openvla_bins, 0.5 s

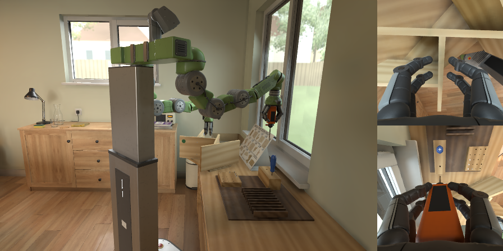R 506 -34 1329, -2 97 25, -100 -1 -2, 29, tips 19 -22 145, 18 23 144, -18 26 146, -18 -25 146. L 154 58 1683, -1 98 20, -23 19 -95, 30, tips 18 23 146, 18 -23 147, -18 -23 147, -18 23 146. Base. Camera 1362, 1 -98 -20

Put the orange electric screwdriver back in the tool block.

129 153 132 129 128 128 29 128 128 128 128 128 128 128 128 128 128 128 128 129 134 126 129 128 128 61 128 128 128 128 128 128 128 128 128 128 128 128 128 128 128
